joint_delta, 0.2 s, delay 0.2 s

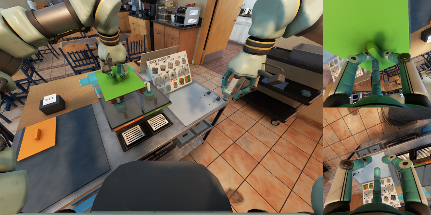R joints 113 50 -83 111 -118 136 121, 416 -250 365, 0 0 -100, 29 96 0, 27, tips 0 -22 146, 19 10 146, -18 11 146. L joints 113 32 -88 96 -138 133 136, 542 192 378, 28 19 -94, -55 84 1, 8, tips 0 16 146, 6 -8 143, -6 -8 143. Torso joints 361. Base. Camera 107 -1 617, 69 0 -72, 0 -100 0

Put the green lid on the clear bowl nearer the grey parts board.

R500501501501501500500501t500500500i500500500m500500500 L482335487266490455458501t500476486i482515483m518515484 B500500500
